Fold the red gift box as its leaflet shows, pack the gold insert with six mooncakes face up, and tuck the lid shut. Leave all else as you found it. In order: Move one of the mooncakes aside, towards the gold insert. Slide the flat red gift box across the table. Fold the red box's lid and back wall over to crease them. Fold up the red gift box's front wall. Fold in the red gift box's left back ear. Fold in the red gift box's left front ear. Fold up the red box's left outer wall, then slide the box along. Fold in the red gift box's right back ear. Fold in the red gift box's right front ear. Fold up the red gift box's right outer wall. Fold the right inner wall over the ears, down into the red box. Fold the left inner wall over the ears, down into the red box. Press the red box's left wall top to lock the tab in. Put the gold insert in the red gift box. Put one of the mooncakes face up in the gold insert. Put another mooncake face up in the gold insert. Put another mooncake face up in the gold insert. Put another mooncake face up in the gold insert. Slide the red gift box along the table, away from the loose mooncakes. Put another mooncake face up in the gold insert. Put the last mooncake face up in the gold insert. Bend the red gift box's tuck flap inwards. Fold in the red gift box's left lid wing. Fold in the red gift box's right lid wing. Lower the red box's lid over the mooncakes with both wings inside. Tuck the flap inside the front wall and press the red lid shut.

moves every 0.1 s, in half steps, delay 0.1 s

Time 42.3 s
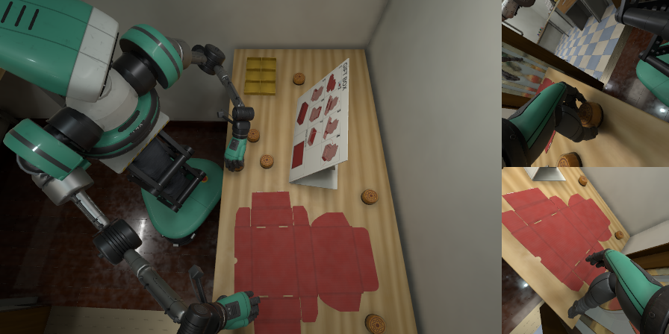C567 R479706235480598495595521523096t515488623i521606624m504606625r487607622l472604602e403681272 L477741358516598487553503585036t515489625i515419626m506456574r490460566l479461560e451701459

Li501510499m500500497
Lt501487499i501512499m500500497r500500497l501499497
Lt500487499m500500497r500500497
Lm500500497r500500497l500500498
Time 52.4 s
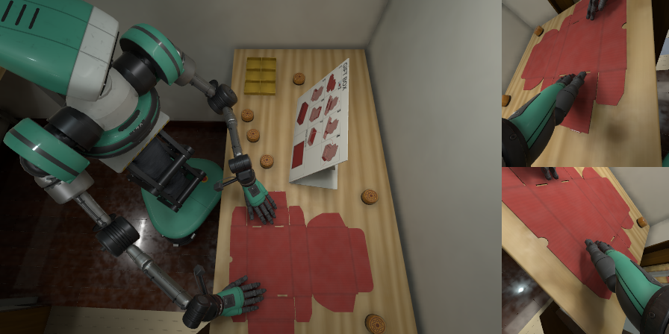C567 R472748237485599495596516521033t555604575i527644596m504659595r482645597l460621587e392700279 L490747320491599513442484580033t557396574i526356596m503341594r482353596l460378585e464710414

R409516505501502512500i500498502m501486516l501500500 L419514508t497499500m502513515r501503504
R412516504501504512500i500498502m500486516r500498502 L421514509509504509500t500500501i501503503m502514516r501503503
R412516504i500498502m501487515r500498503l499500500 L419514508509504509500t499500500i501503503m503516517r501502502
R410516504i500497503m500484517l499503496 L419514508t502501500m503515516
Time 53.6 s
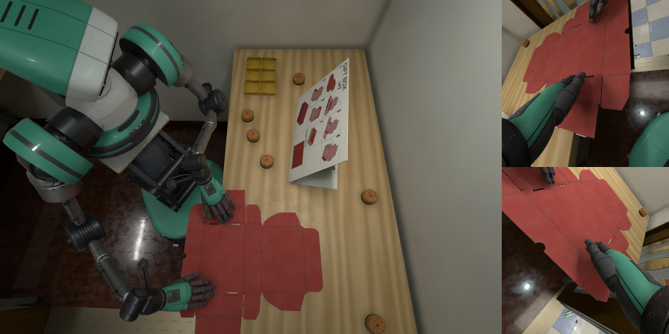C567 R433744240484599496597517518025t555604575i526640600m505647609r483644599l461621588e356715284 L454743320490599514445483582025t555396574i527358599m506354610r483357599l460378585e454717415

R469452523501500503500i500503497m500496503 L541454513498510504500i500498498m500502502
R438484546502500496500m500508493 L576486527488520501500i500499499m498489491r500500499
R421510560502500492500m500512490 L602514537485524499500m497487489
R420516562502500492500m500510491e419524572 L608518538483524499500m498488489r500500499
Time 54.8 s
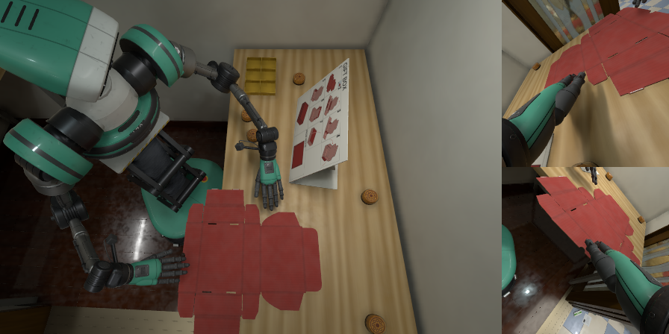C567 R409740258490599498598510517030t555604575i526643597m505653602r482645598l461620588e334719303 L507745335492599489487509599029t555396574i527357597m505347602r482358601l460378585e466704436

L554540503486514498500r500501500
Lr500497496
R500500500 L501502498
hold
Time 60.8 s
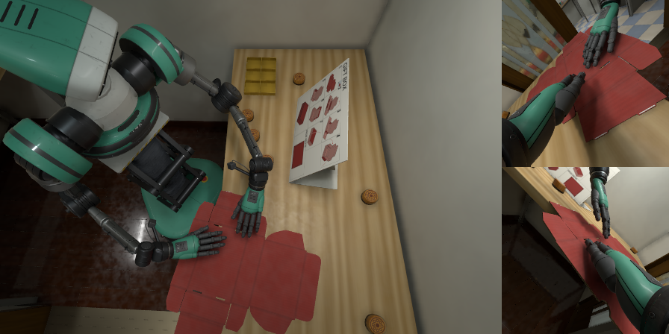C567 R442758280528596506593471524031t555604575i527644597m504655600r482645598l460623585e339723314 L490746310496600494528507596028t555396574i527357597m504349606r482355598l460378585e469706412

Rm502487513r500493507 L568488468491504529500
Ri500489511 L570492469496502522500
Ri500489510 L572492470499496511500
Rm502486514 L564494501
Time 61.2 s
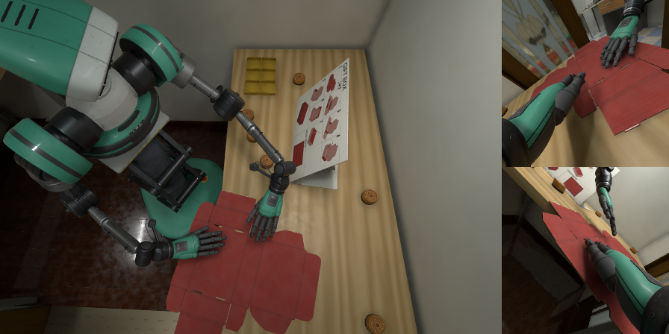C567 R442758280528596506593471524031t555604575i527644597m504655600r482645598l460623585e338723314 L502744305478597488528517594028t555396574i527357597m504349606r482355598l460378585e472700400

L546498548
R495518502i499488511 L532504591
R501494503 L524504604e505518593
R497468501m502486514 L522502603e504510590
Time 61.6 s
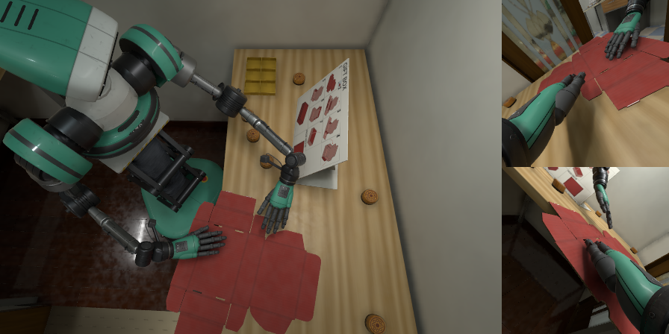C567 R443757280527596506593472524029t555604575i527642598m504653602r482643599l460622585e339723314 L511743315479597488526517595028t555396574i527357597m504349606r482355598l460378585e475698402

R484448497499500517500i499490508m502488511r500495504 L522500603
R457448488498506513500i499493505m502492507r500501498 L497502596500498500500
R426468478498512508500i500506495m500502498r500506494 L453506584498496495500
R405490472499514506500i501510492m499511490e438480528 L410506564500494491500
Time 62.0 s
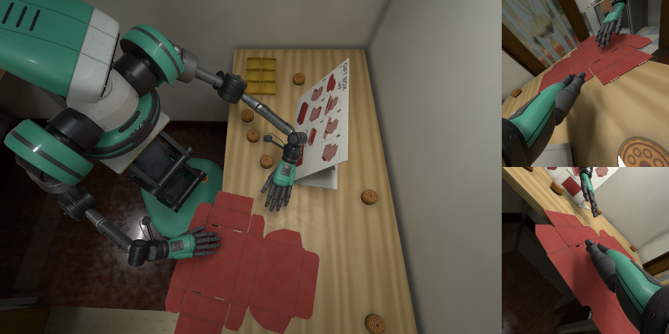C567 R438748279521598505595479522017t555604575i526630608m506641614r482639603l460622585e338722311 L513744335480597488525517595028t555396574i527357597m504349606r482355598l460378585e474700420

R397500469499516506500i501510492m498511489r500504496e436478536 L388498540500494491500
R399502470501516507500i500506494r500502498e439476540 L379492513498494490500
R400504468501518507500m499503496e442474539 L380494492497494492500
R400500468499518506500i500502498e447470541 L399496461497496492500
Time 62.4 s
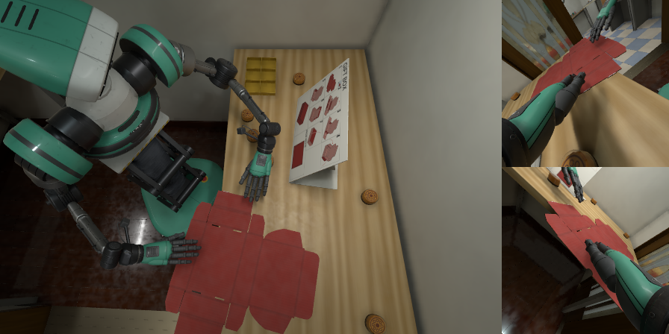C567 R418748273518598503598482511029t555604575i527642598m504652603r482645598l460622585e325718318 L491743342488598486522516596028t555396574i527357597m504349606r482355598l460378585e464703441

R400500468500516504500m500501499e452470541 L427502425497496492500
R407510471500514504500e461474539 L451506397498494490500
R423528475500512504500e468476531 L464512385498494490500
R449554482500510504500e466474511 L472512382496494489500
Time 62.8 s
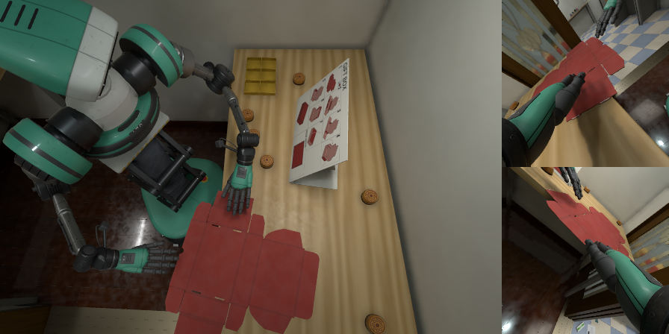C567 R398749267515599501599485500030t555604575i527644597m504653602r482645598l460622585e315712326 L478744327495599485519516597028t555396574i527357597m504349606r482355598l460378585e461708438

R475578492e480484499 L474510383496494489500
R494578499 L474512383496494489500
R502544501 L472512382497494488500
R502512501 L474512383497492488500
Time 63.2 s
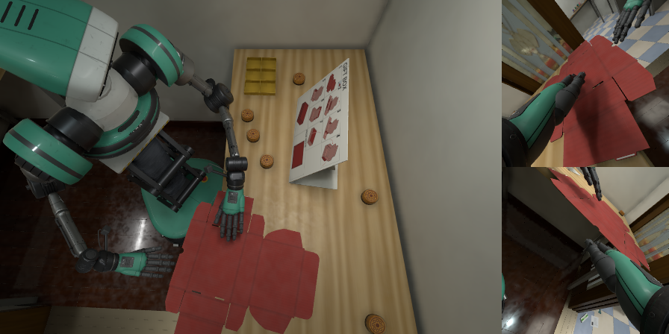C567 R393762266514599500599486497030t555604575i527644597m504653602r482645598l460622585e312709327 L473746303502598483516517597028t555396574i527357597m504349606r482355598l460378585e460713418

L472512382496492489500
L478508407497494492500
L488504450498498495500
hold
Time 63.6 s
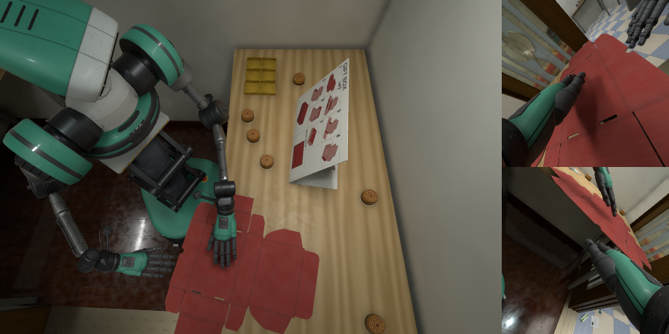C567 R393763266514599500599486497030t555604575i527644597m504653602r482645598l460622585e312710328 L468748283509598482513517598028t555396574i527357597m504349606r482355598l460378585e456714399

L502502501
hold
hold
hold
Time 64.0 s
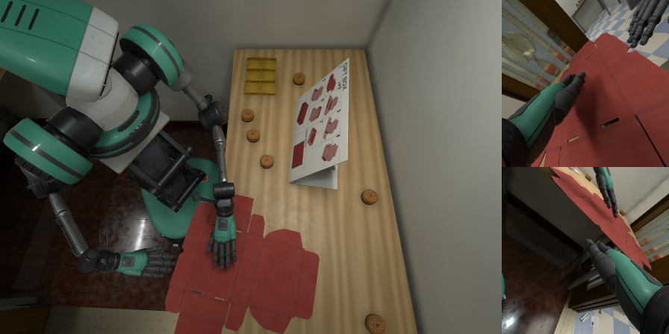C567 R394763266514599500599486497030t555604575i527644597m504653602r482645598l460622585e312710328 L468748283510598481513517598028t555396574i527357597m504349606r482355598l460378585e455713397

R484460506499500511500 L504490497510492502500
R472418511499500521500 L505480494520484505500
R486390511500500529500 L505472489524480505500
R506394505501500529500 L503478488524480505500
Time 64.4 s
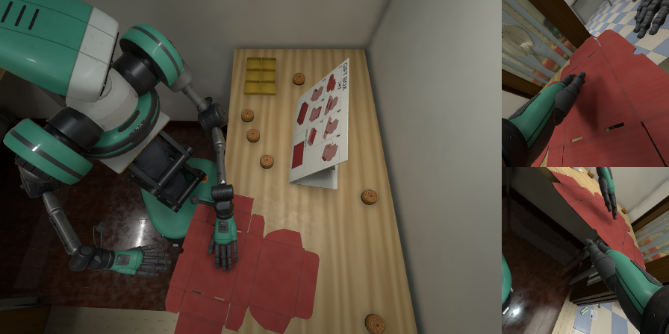C567 R390752267505600499600495497030t555604575i527644597m504653602r482645598l460622585e309707327 L468746282508599490506509599028t555396574i527357597m504349606r482355598l460378585e456712394

R513428502501500521500 L506480487523482507500
R506470501 L507488490522482506500
L504510495
R500500500500500500500 L499536502504496500500
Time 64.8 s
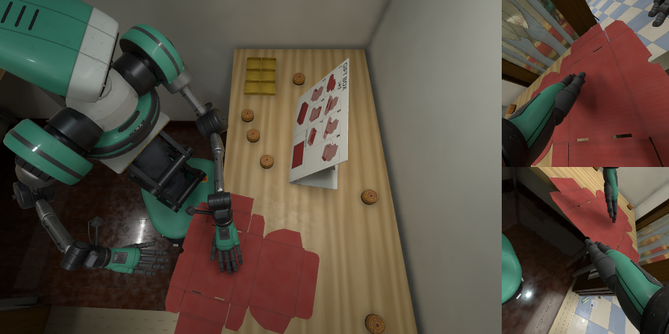C567 R391741267493600500600507497030t555604575i527644597m504653602r482645598l460622585e308706317 L469743280505600507493494600028t555396574i527357597m504349606r482355598l460378585e456708385

L498550513
L499548520500498500500
L507538528502488501500
L515528529506476501500m501504505
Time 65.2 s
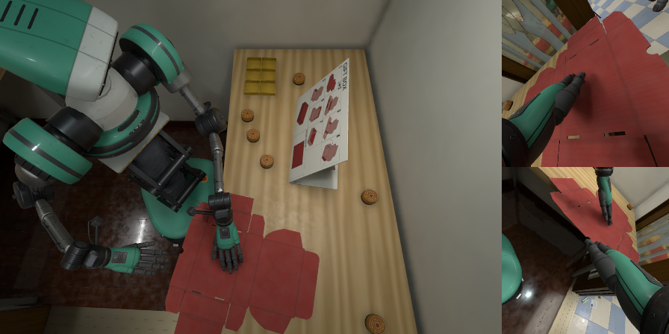C567 R391740268493600500600507497030t555604575i527644597m504653602r482645598l460622585e308706317 L469750282505600504492496600032t555396574i527356595m504343597r482355597l460378585e454709386

L523520531508468502500m500505505r500501501
R508500497500498500500 L524516529510466502500i498502503m498505506
R542498482499488502500e528516447 L520498514m496506506
R579498464500478504500 L515478496512488503500i498503504m495506506
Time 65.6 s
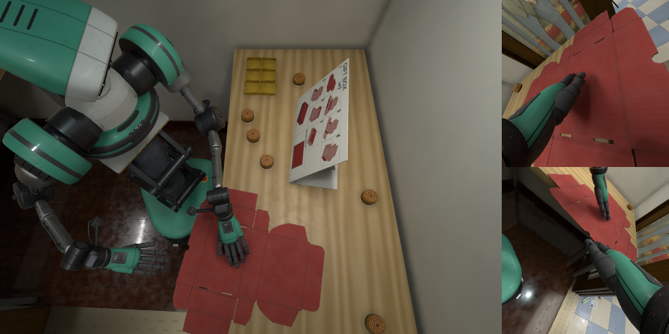C567 R392741267493600500600507498030t555604575i527644597m504653602r482645598l460622585e308706316 L472750286504600503474498596033t555396574i528355595m508342596r482354597l460378585e453713391

R600496452499472506500 L512450488m495507506e519476469
R595496454499472506500 L512432499i500501500m496504502e536470486
R560496471499482502500 L522448533499502502500i500499499m499500498e553476532
R525496490 L540480570494506504500m501498498e553490574
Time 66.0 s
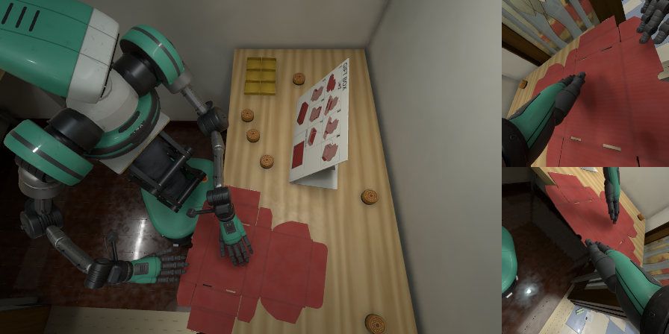C567 R410740258489599498598511516030t555604575i527644597m504653602r482645598l460622585e320709294 L474740286503600508471494595027t555396574i526358598m503350604r482355598l460378585e456709388

L554506592493508506500m502497498e532508595
L558508592492508507500
L559510590492508507500
L560510588491506505500
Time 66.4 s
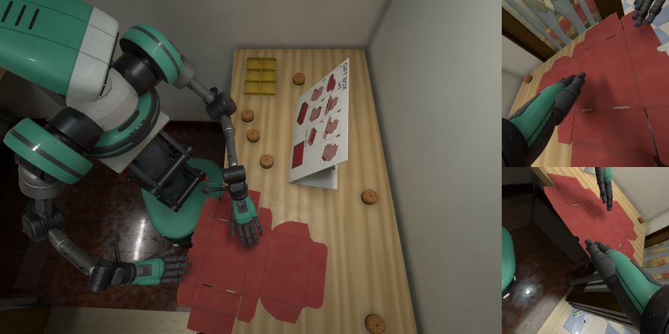C567 R412740258490599498598510517030t555604575i527644597m504653602r482645598l460622585e323709291 L485741303500600502476498597030t555396574i526356597m505347601r482355598l460378585e463709404

L559510590491506505500
L557510589493508506500
L557508589492508507500
L557510589492508507500
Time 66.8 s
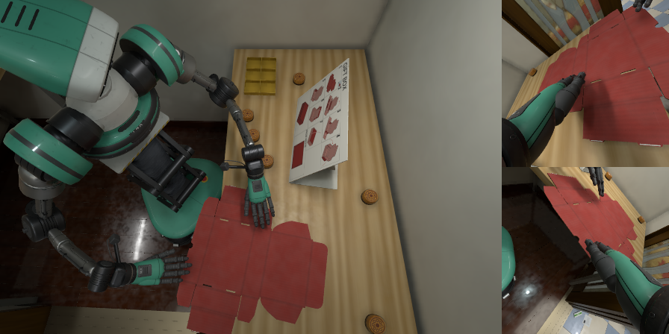C567 R412740258490600498598510517030t555604575i527644597m504653602r482645598l460622585e323709291 L496743320497600496482503598030t555396574i526356597m505347601r482355598l460378585e465709422

L561512586491508505500
L563518577489510504500
L572534550486514502500
L574546522483516499500
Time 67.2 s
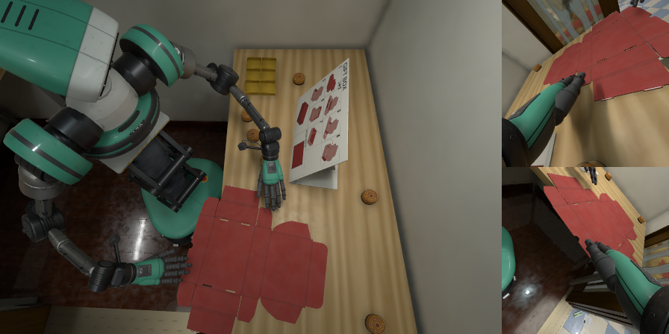C567 R411740258490600498598510517030t555604575i527644597m504653602r482645598l460622585e323709291 L508745336493599489488510599030t555396574i526356597m505347601r482355598l460378585e466705435

L552536503487512498500
L521516499
hold
hold
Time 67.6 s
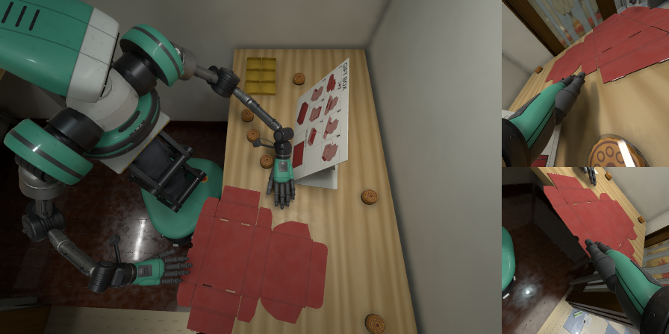C567 R412740258490599498598510517030t555604575i527644597m504653602r482645598l460622585e323709291 L517751337492598482495517598030t555396574i526356597m505347601r482355598l460378585e467705432

hold
hold
R541494488500508504500 L469470505514500498500
R583488480500518509500 L435440507526500497500
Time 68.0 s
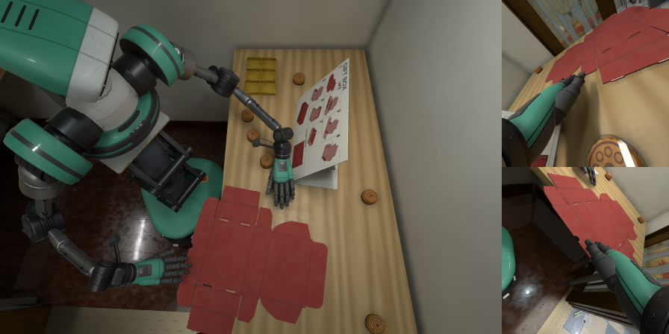C567 R412740258490599498598510517030t555604575i527644597m504653602r482645598l460622585e323709291 L516751337492598483494517598030t555396574i526356597m505347601r482355598l460378585e467705432

R608482474499524511500 L410432499531494495500
R601484475498524510500e604506454 L404448488529486499500
R566488483497516505500 L397466473525478499500
R529494494 L395478461522472500500
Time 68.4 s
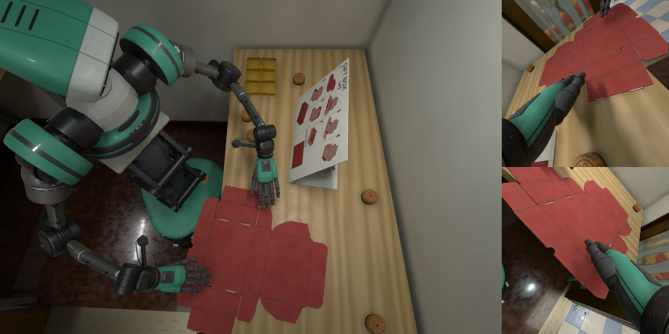C567 R431737253482598500598518502030t555604575i527644597m504653602r482645598l460622585e340709280 L499740337495600503489497599030t555396574i526356597m505347602r482355598l460378585e468702437

L390486457521468499500
R505500498500500500500 L394486454521468499500
R535506483500500504500 L414496452517474501500
R564514468501500507500 L441510452512480503500
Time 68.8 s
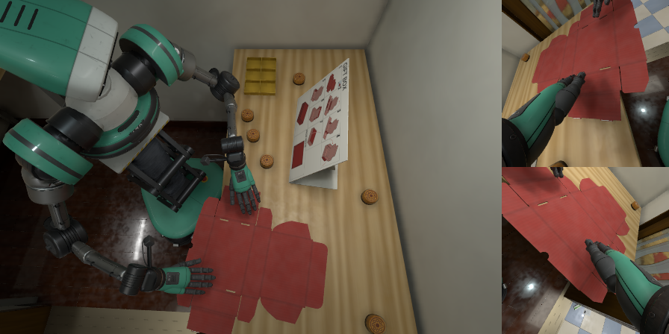C567 R433737253482598500598518500030t555604575i527644597m504653602r482645598l460622585e344710279 L478737329495599516468483593030t555396574i526356597m505347602r482355598l460378585e466706427

R557532474 L471534468
R526548488499500502500 L490548489
R491552500 L495552511500500500500
R476542500 L488544521
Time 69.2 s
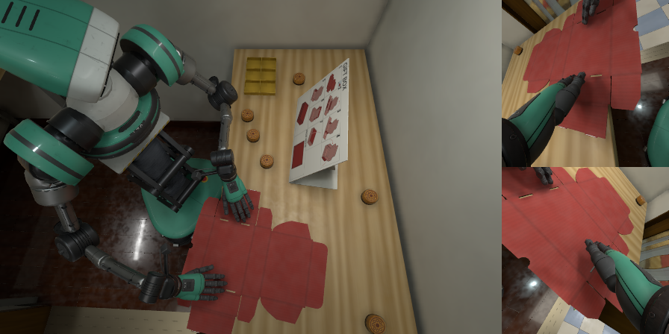C567 R442744248478598500598522501030t555604575i527644597m504654601r482645598l460622585e354709277 L473743324492598519462479590030t555396574i526356597m505346601r482355598l460378585e464710419

R481532493500494500500 L479530517500494500500
R496522485500490504500i500501499m501494507 L474520503504490502500i501499499m501503504r500500499
R504516478501486507500m501493510 L469514496506488505500i501500500m501505507r500502502
R505514476502486510500i499500500m500491511 L468512493506488505500m501507509r501503503
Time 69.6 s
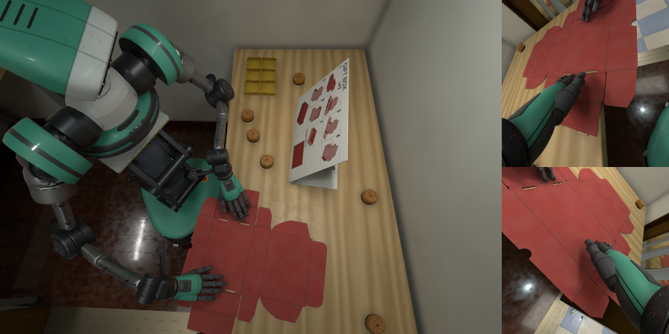C567 R440747247483599498598517505034t555604575i527645595m505659594r483646596l460622585e351710278 L469747325493598516457483589034t555396574i526354594m503340593r481353594l460378585e461712423

R507514477502486510500i499499501r499498502 L466512493506488505500i502502502m503508511r501502503
R507514477501488512500i499498502m498490512 L466510493507488503500m503509512
R507514477501488512500m497492510 L466512493508488506500i502502502m504510512r502503504
R508512479501488512500m497492510 L469510492508490506500m504509512r502504504
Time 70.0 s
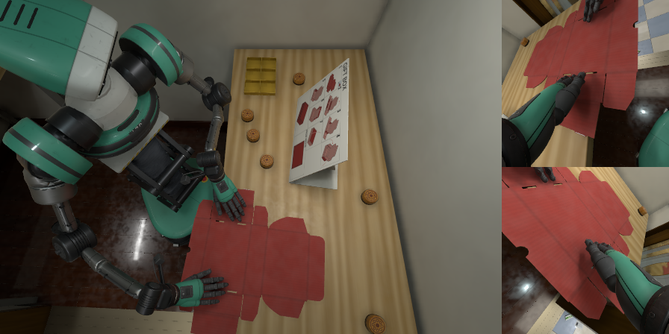C567 R442747242484599497598516515031t555604575i527643598m507657597r483644598l460622585e354708275 L463746324492599514448484584033t555396574i526356596m503341594r482354596l460378585e458714420

R515500487500492513500m496490511 L484496488508494506500i502502501m504510513r501504504
R521482497i499501498m495490511 L500478482m503511514r501503504
R518454500i499501497m495490510r500501499 L507452486i502500498m503512513
R503436504498502508500i500503496m495493507 L512434494505504504500i500497496m503511511r500499499
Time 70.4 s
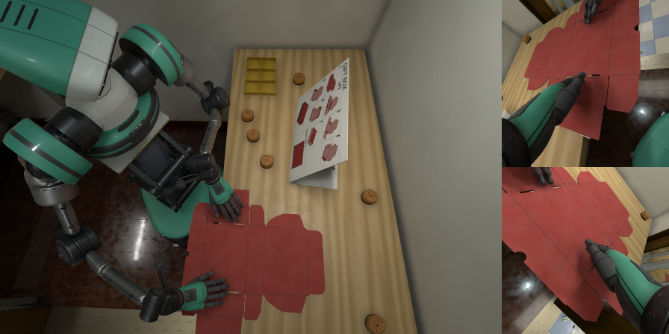C567 R445744241482598496596518520027t555604575i526641600m505651605r482644598l460622585e359706273 L461744321490598515444481581027t555396574i528360601m505348604r483357600l460378585e456715416

R467450518499502502500m499500500 L538452514497512501500i499497496m500503502r499498498
R432482536502502496500m502506494 L569488528487520498500m498495495
R411508546503502495500m503507493 L590516538483524499500m498493493
R410512546503502495500e400516539 L595518538480526499500i500497496m499494493
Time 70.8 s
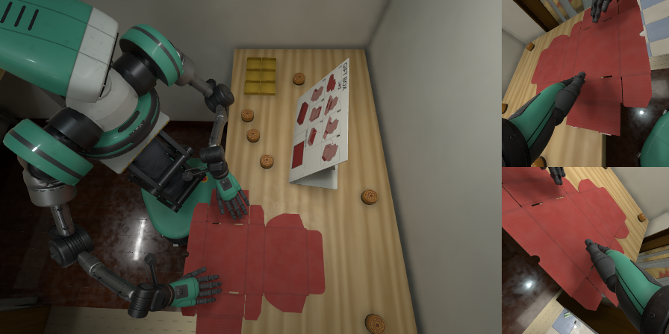C567 R437737245482598496597518519027t555604575i526641600m503650605r482645597l460622585e354706272 L470737323491599512452485587026t555396574i527360601m505351607r482355598l460378585e460713417

R411514546503500495500e403512547 L595518538480526499500
R412514545503500495500e405508555 L595520538481526498500m500498498
R410512546503502495500e406502562 L596520537481526498500
R416512542503502495500i501503497 L596520537481526498500
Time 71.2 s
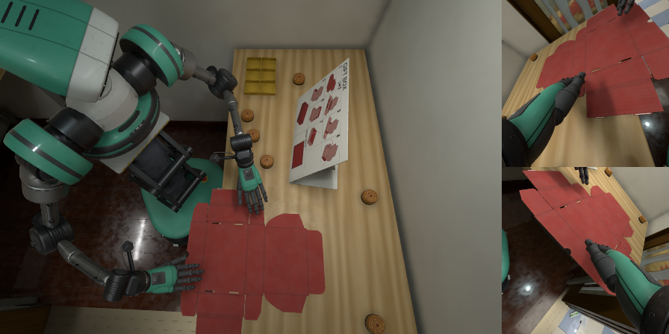C567 R420739253487599497597513519029t555604575i526641600m505653602r482645597l460622585e333708281 L489741330493600501469497595028t555396574i527359600m505347602r482355598l460378585e464708432

R444508529 L594522536481526498500
Ri501503496 L594526531481524498500
R497500501 L590540521481524498500
Ri500500499 L580548509481520498500
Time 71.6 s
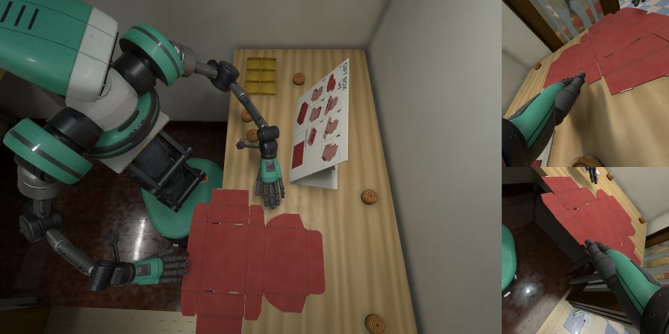C567 R411740258489599498598511518030t555604575i527644596m505653602r482645597l460622585e322708290 L507746337493599489487510599028t555396574i527359600m505347602r482355598l460378585e466703438

Ri500499501 L549536503486514498500
L520516501
hold
hold
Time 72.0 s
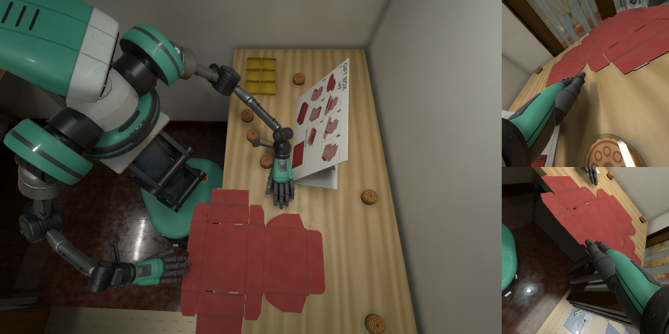C567 R411740258489599498598511518030t555604575i527643597m505653602r482645597l460622585e322708290 L516752337492598482495518598028t555396574i527359600m505347602r482355598l460378585e468704433

hold
hold
hold
L496498503
hold
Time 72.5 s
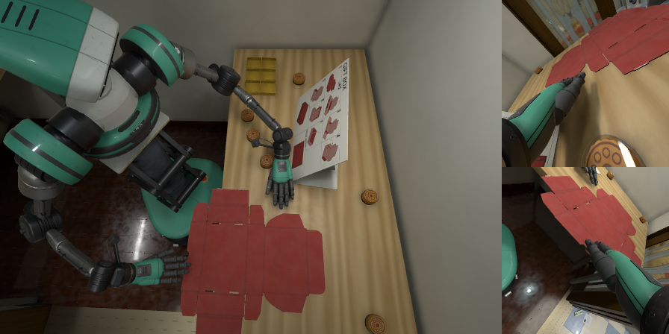C567 R411740258489599498598511518030t555604575i527643597m505653602r482645597l460622585e322708290 L516752337493598482495518598028t555396574i527359600m505347602r482355598l460378585e467704433

L499500502
hold
hold
hold
R498530504 L503510495502502501500
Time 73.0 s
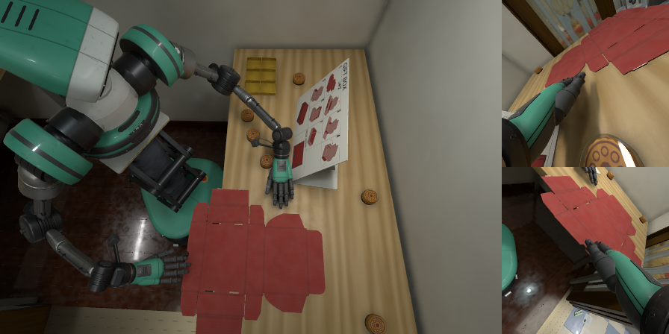C567 R411740258489599498598511518030t555604575i527643597m505653602r482645597l460622585e322708290 L516752337493598482495518598028t555396574i527359600m505347602r482355598l460378585e467704433

R497560507501502498500 L502518490
R495580511501504498500 L502516492
R496572509
R497548507 L500500500m500500499
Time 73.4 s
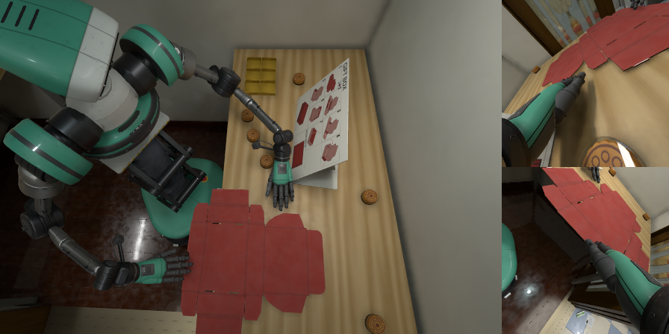C567 R410750259490599499598510517030t555604575i527643597m505654601r482645597l460622585e321709294 L516754336492598483496517598028t555396574i527359600m505346602r482355598l460378585e468705431

Lm499500499
R500502500 Lm499500500
hold
hold
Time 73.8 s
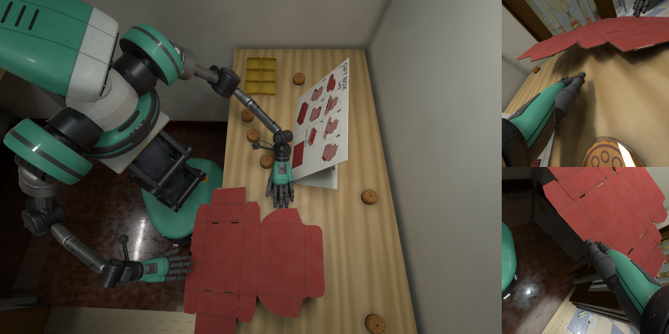C567 R410756260490599498598510516030t555604575i527643597m505654602r482645597l460622585e320710296 L516754336492598483496517598029t555396574i527359600m504346601r482355598l460378585e468705431

Rm499499501 L500504478488502501500m500501501
L500506453479504503500
L498508439474504503500
L498506439477504502500
